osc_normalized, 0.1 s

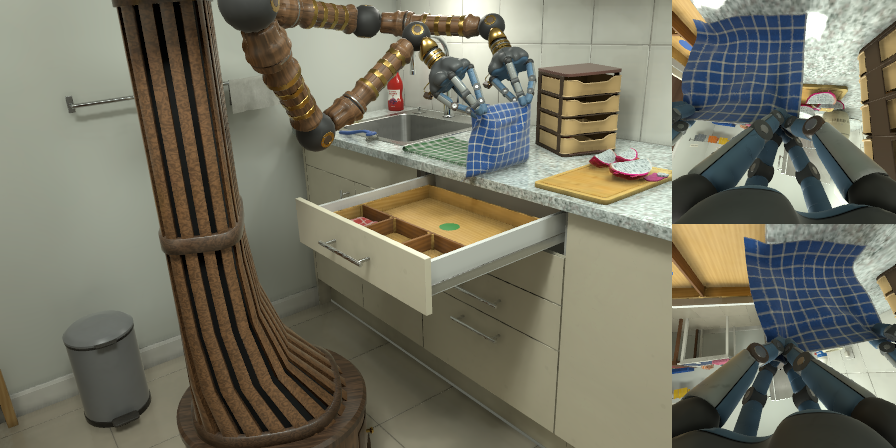R 677 17 1101, 47 -51 -72, 80 -9 59, 0, tips 0 -8 182, 7 2 182, -5 10 184, -15 0 181. L 846 93 1100, 9 -69 -72, 45 67 -59, 0, tips 0 6 179, 12 6 184, 5 -10 183, -8 -8 180. Base. Camera 101 -1552 1413, 9 93 -35, 99 -13 -8

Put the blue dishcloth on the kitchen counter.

[0.016, -0.034, -0.036, 0.008, 0.011, 0.007, 1.00, 0.000, 0.000, 0.000, 0.000, 0.000, 0.000, 0.000, 0.000, 0.000, 0.000, 0.000, 0.000, 0.014, -0.032, -0.040, 0.007, 0.003, 0.000, 1.00, 0.000, 0.000, 0.000, 0.000, 0.000, 0.000, 0.000, 0.000, 0.000, 0.000, 0.000, 0.000, 0.000, 0.000, 0.000]
